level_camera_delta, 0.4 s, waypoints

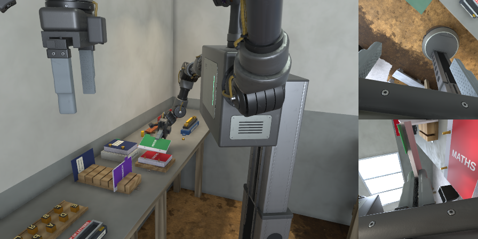R -106 538 1292, -24 25 -94, -4 96 26, 4. L -153 95 401, 0 100 0, -8 0 100, 110. Base. Camera 668, 0 31 95, 100 -2 0

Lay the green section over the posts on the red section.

R505547508484513494496 L500500500 B500500500
